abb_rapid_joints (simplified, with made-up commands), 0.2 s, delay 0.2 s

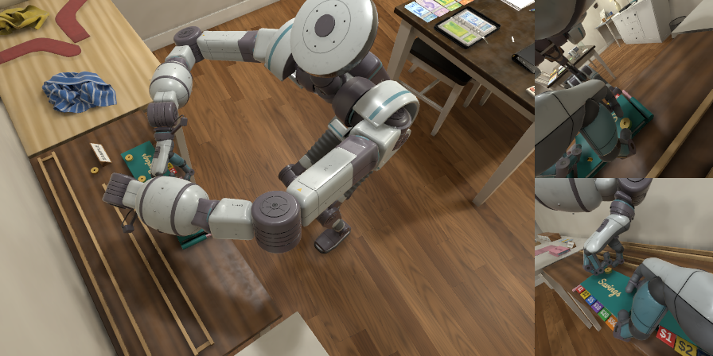R joints 80 63 -47 124 79 -48 47, 645 -118 37, -18 61 -77, 96 30 1, 25, tips 23 26 134, 25 90 136, 9 54 92. L joints 134 13 -106 75 123 -109 -143, 724 -1 35, -1 0 -100, 91 -40 -1, 17, tips 27 -31 133, 26 -82 135, 9 -55 81. Torso joints 275. Camera 874 633 1218, -34 -43 -83, -80 60 1
T_ROB_R: MoveAbsJ [79.6,62.8,-46.8,124.2,78.9,-48.4,46.7], v10, fine, tool0;
T_ROB_R: g_MoveTo 25.2;
T_ROB_R: Set_thumb [22.9,26.4,133.6];
T_ROB_R: Set_index [24.8,89.6,135.7];
T_ROB_R: Set_middle [8.8,54.4,92.3];
T_ROB_L: MoveAbsJ [134.1,13.4,-105.6,74.8,122.9,-109.2,-142.9], v10, fine, tool0;
T_ROB_L: g_MoveTo 17.3;
T_ROB_L: Set_thumb [27.2,-31.0,133.3];
T_ROB_L: Set_index [25.7,-82.0,134.8];
T_ROB_L: Set_middle [9.0,-55.2,80.9];
Set_torso [275.0];

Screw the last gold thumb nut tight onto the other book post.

T_ROB_R: MoveAbsJ [92.9,56.7,-53.1,130.1,60.8,-73.3,52.2], v300, fine, tool0;
T_ROB_R: g_MoveTo 21.2;
T_ROB_R: Set_thumb [23.6,28.8,133.4];
T_ROB_R: Set_index [24.8,86.6,135.7];
T_ROB_R: Set_middle [8.9,54.4,92.2];
T_ROB_L: MoveAbsJ [135.9,18.6,-104.5,77.6,130.7,-102.8,-125.8], v150, fine, tool0;
T_ROB_L: g_MoveTo 19.2;
T_ROB_L: Set_thumb [24.2,-31.0,133.3];
T_ROB_L: Set_index [24.7,-86.0,134.8];
T_ROB_L: Set_middle [9.0,-54.2,92.1];
Set_torso [274.0];
